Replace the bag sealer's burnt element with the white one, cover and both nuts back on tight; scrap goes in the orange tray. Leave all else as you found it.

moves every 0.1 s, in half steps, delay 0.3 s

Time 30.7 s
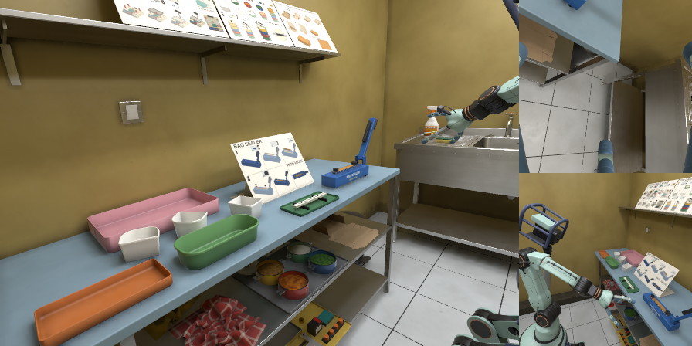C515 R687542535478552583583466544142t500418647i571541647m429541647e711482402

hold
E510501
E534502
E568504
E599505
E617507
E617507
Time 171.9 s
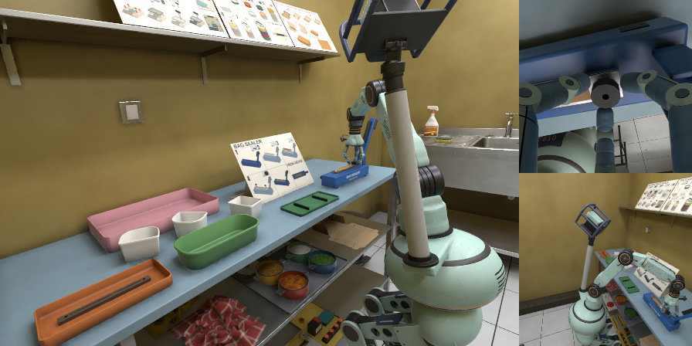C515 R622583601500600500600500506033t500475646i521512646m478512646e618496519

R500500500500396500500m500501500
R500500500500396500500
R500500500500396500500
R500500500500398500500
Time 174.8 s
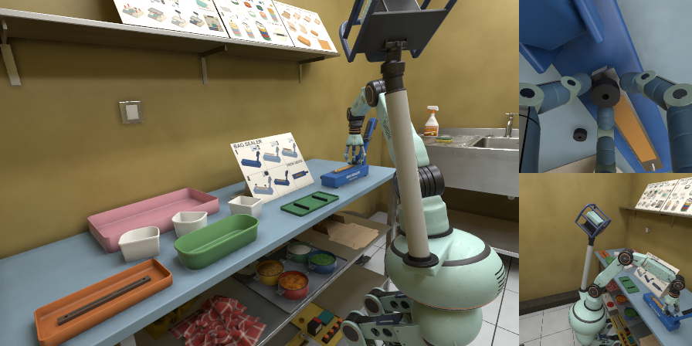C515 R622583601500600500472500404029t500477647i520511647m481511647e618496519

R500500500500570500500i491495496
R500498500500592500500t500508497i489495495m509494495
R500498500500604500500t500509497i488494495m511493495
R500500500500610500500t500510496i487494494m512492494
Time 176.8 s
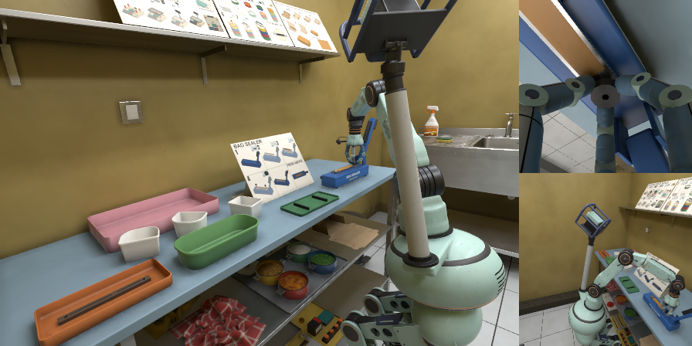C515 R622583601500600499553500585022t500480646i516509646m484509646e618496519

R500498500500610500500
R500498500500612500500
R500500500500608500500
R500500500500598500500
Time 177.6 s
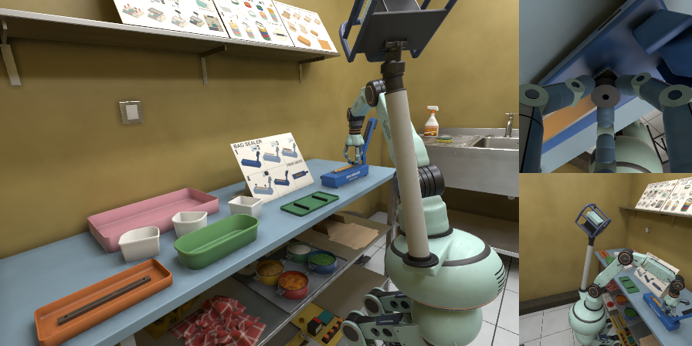C515 R622583601500600500582500443022t500480646i517509646m484509646e618496519

hold
R500500500500500500500
Ri493497497
R500498500500498500500t500503499i496498499m503498499
R500498500500494500500t500499500i500500501m500499500
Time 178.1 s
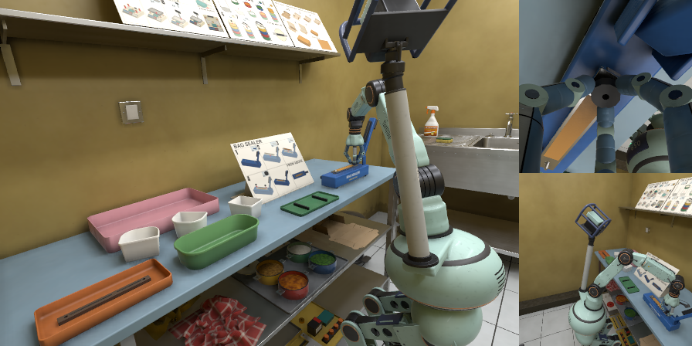C515 R622583601500600500568500427023t500480646i517510646m484509646e618496519

R500500500500478500500t500498500i502501500m498501500
R500500500500450500500t500496500i504502500m497502500
R500500500500424500500t500496500m497502500
R500500500500408500500i502501500m498502500
R500500500500400500500i501501500m498502500
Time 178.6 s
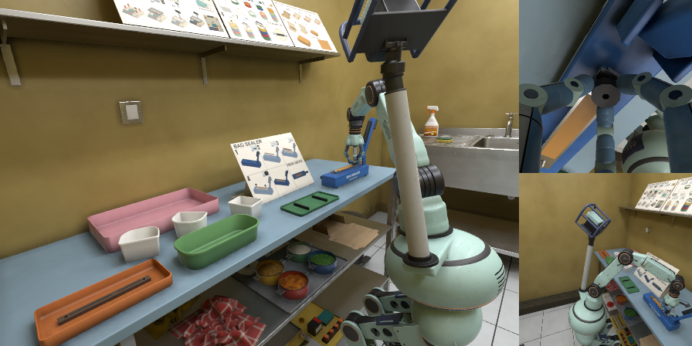C515 R622583601500600500573500432026t500479647i518510647m482510647e618496519

R500500500500398500500i501501500m498501500
R500500500500396500500
R500500500500398500500
R500500500500396500500i501500500
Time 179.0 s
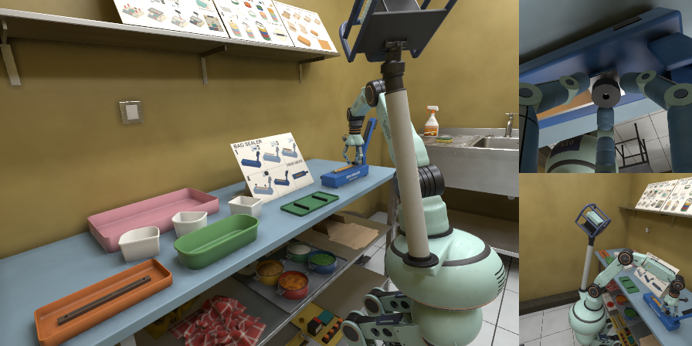C515 R622583601500600500599500490033t500475647i521512646m480512647e618496519

R500500500500398500500
R500500500500398502500
R500500500500398502500
R500500500502398500500
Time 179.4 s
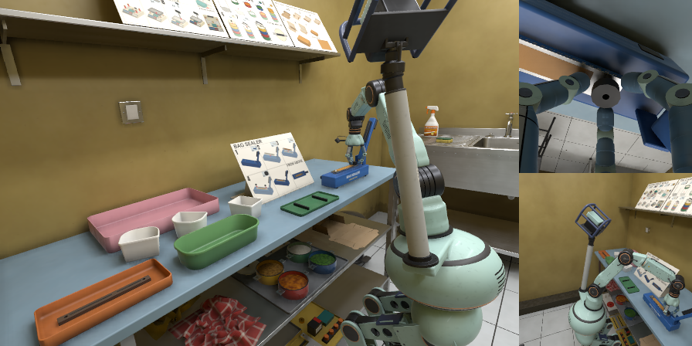C515 R622583601500600500578500563035t500475647i522513647m478512647e618496519

R500500500502398500500
R500500500500398500500
R502502502500398500500
R500500502500398500500
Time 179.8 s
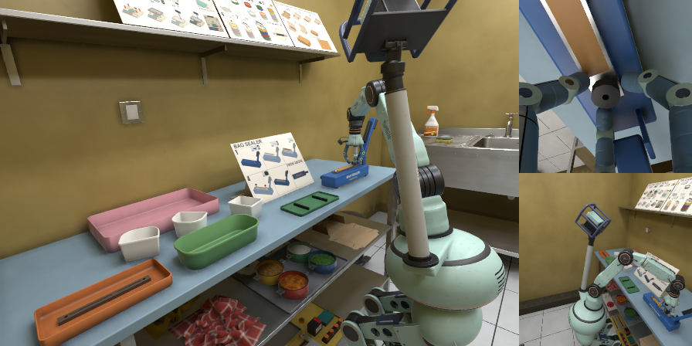C515 R622583601500600500512500599034t500475647i522513647m478511646e618496519

R500500500500398500500
R500502500500398500500m499502500
R500500500500398500500
R500498500502396500500
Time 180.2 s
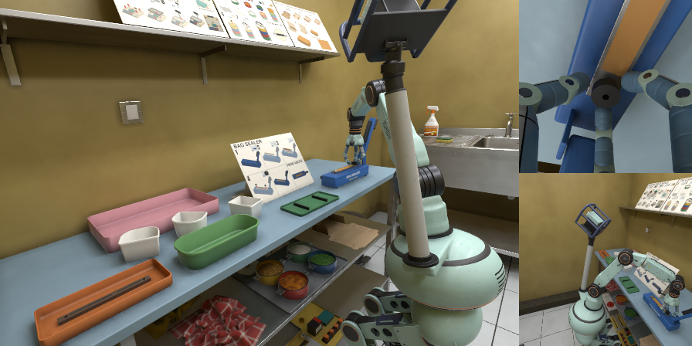C515 R622583601500600500439500579034t500475647i522513647m479511646e618496519

R500500500502398500500
R500500500500398498500
R500500500500396498500
R500500500500396500500
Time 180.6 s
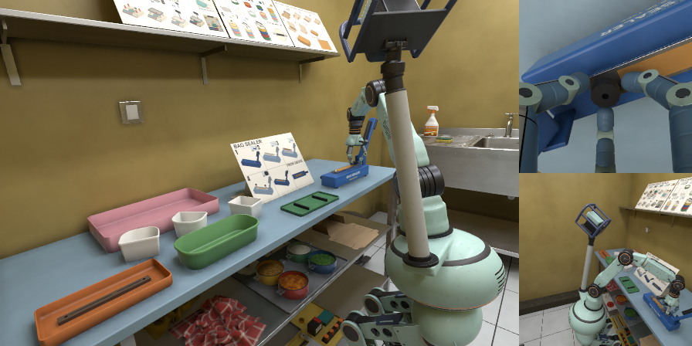C515 R622583601500600500401500514035t500475647i522513647m478513646e618496519

R500500500500398500500
R500500500502402500500
R500500500502412500500
R500500500500440500500
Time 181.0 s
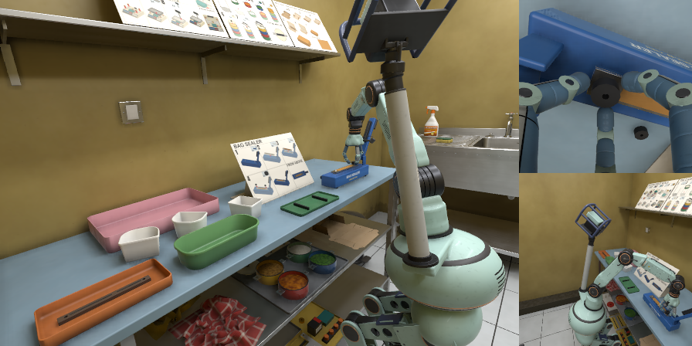C515 R622583601500600500419500441035t500475647i522513647m478513646e618496519

R500500500500472500500
R500500500500492500500
hold
hold
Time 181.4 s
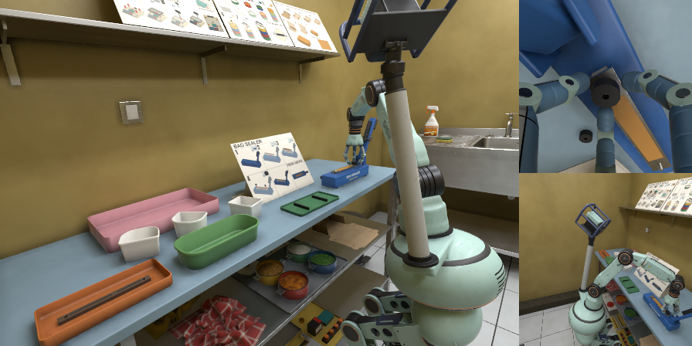C515 R622583601500600500469500405035t500475647i522513647m478513646e618496519

R500500500500502500500t500505500i496498500m504498500
R500500500500504500500
R500500500500506500500t500505500i496498500m504498500
R500500500500514500500t500501500i499499500m501499500
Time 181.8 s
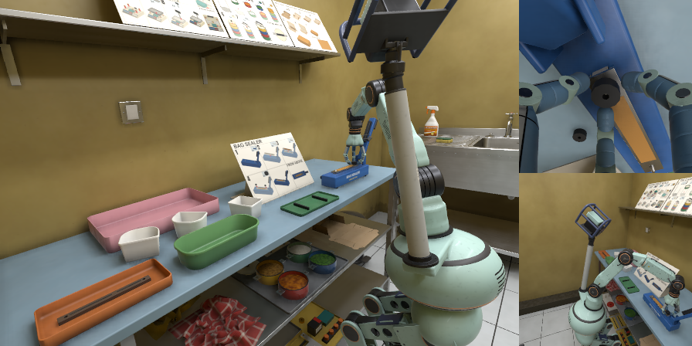C515 R622583601500600500472500404035t500475647i522513647m478513646e618496519

R500500500500540500500t500506498i492496497m507496497
R500500500500570500500t500510495i487493493m512493494
R500500500500592500500t500508496i490494495m509494495
R500500500500606500500i490495496m509494496
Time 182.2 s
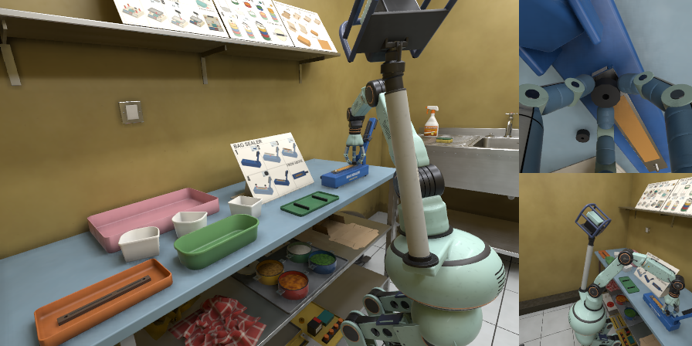C515 R622583601500600500467500406026t500480647i519511647m482511646e618496519

R500500500500610500500t500508497i489494495m510493495
R500500500498612500500t500510496i487493494m512492494
R500500500498610502500t500511495i485492492m513491493
R500500500500610500500
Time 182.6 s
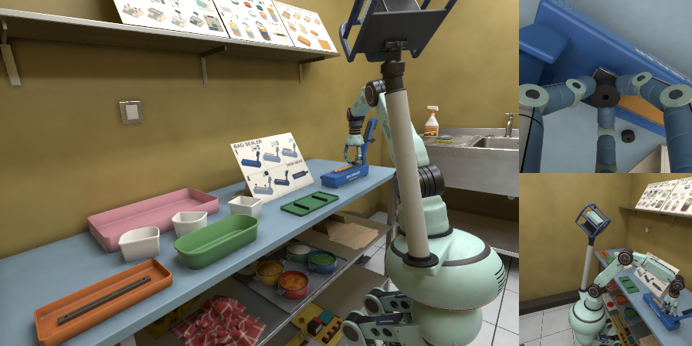C515 R622583601500600500417500444022t500481646i517509646m484510645e618496519

R500500500500610500500i487493493m511491494
R500500500500610500500t500510496
R500498500500610500500m511492494
R500498500500610500500
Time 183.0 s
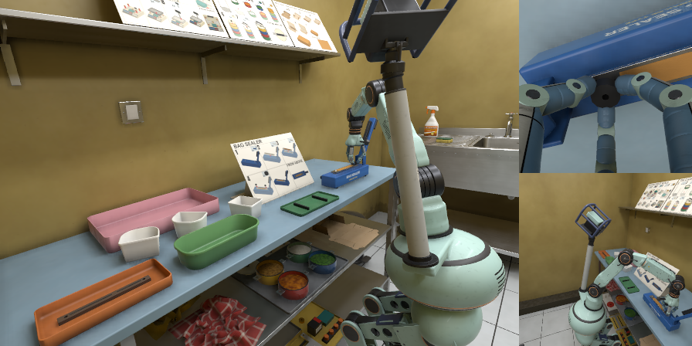C515 R622583601500600500403500525022t500482646i517509646m484510645e618496519

R500500500500612502500i488494494m510492494
R500500500500612502500
R500500500498610500500
R500500500498610500500t500509496i489494495m509492495
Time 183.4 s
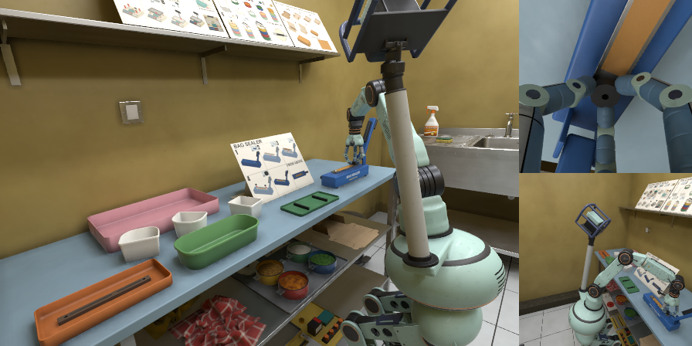C515 R622583601500600500452500588022t500481646i517509646m484510645e618496519

R500500500500612500500
R500500500500610500500
R500500500500610500500
R500500500500610500500
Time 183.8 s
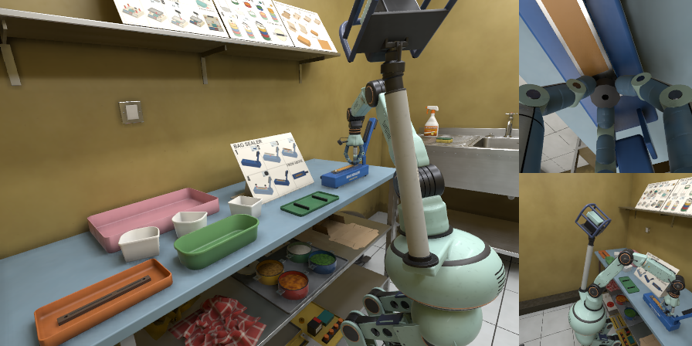C515 R622583601500600499534500594022t500481646i516509646m484510645e618496519

R498500500500612500500
R498500500500610500500
R500500500500612500500
R500500500500608500500t500508496i490493495m509493495
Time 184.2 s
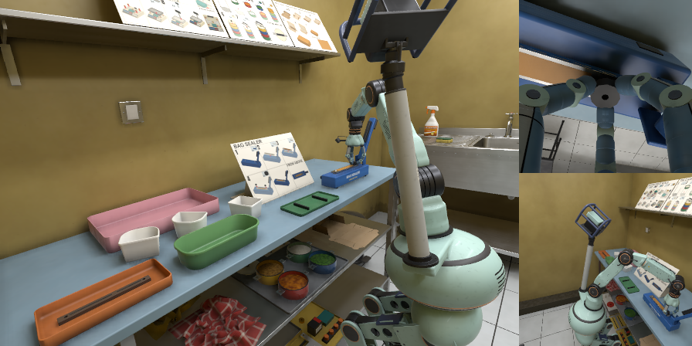C515 R622583601500600500592500539022t500481646i516509646m484509645e618496519

R500500500500600500500
R498500500500584500500
R498500500500550500500
Rt500510496i488493494m511491494
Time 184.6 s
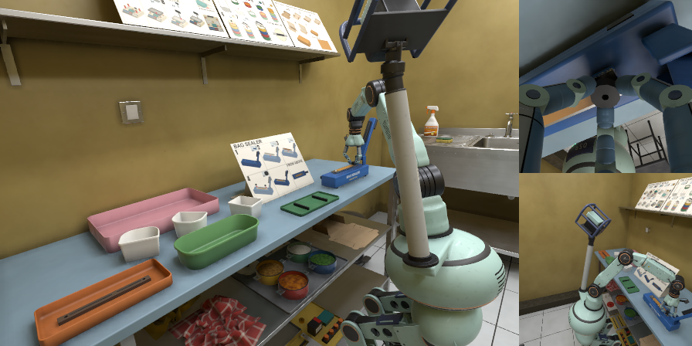C515 R622583601500600500591500459022t500481646i516510646m483510645e618496519

hold
hold
R500500500500496500500t500505498i494496497m506495497
R500500500500490500500t500500499i500499500m500500501
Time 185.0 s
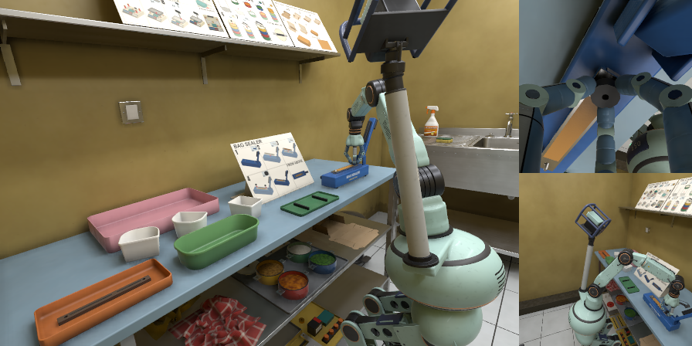C515 R622583601500600500568500426022t500481646i517509646m484510645e618496519

R500500500500464500500t500498500i502501500m498501500
R500500500500436500500t500496500i503502500m496502500
R500500500500414500500i503501500
R500500500500402500500m498501500
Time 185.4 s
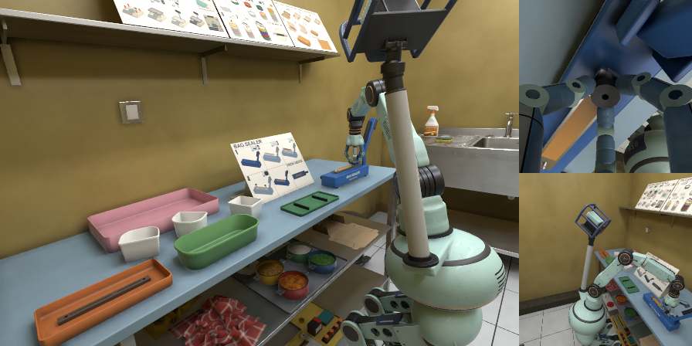C515 R622583601500600500570500429023t500481646i517510646m483510646e618496519

R500500500500400500500t500498500i502501500m499501500
R500500500500398500500m499501500
R500500502500396500500t500498500i502501500
R500500502500396500500m499501501
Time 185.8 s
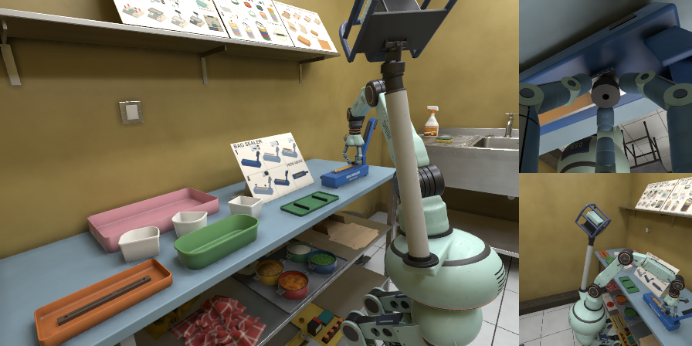C515 R622583601500600500598500481031t500477646i520511646m480512646e618496519

R500500500500396500500
R500500498500398500500
R500500500500398500500m499500500
R500500500500398500500
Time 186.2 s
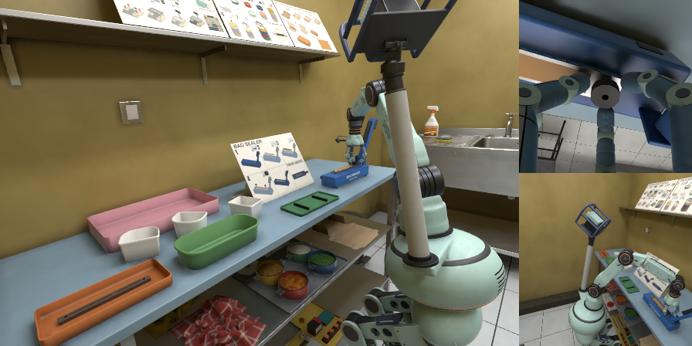C515 R622583601500600500583500555034t500475646i522512646m479512646e618496519

R500500500500398500500
R500500502500398500500
R500502502500396502500
R500500500500396502500
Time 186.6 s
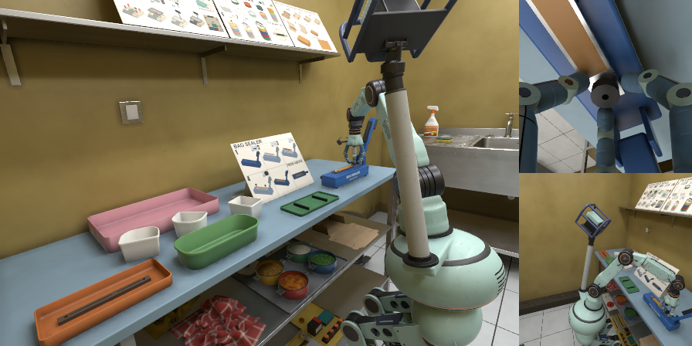C515 R622583601500600500522500598034t500475646i522512646m478511646e618496519

R500500498500398500500
R500500502502398500500
R500502502500398500500
R500500500500398500500
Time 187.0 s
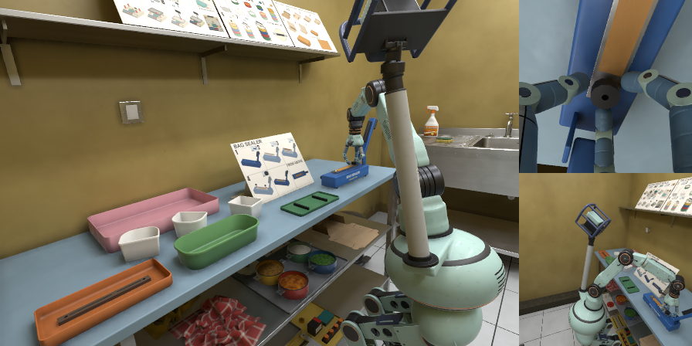C515 R622583601500600500447500585034t500475646i522512646m478509646e618496519

R500500500500398500500
R500500500502398500500
R500500500502398500500
R500498500500398500500
